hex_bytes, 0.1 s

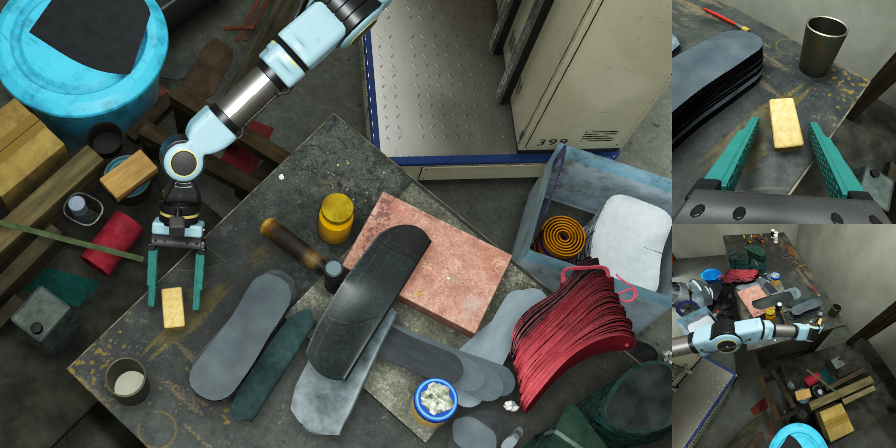R -175 1560 506, -6 61 -79, -100 -1 7, 63. Camera 1938, 6 92 38, 100 -6 0

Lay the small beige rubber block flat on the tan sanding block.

800800800800800800371
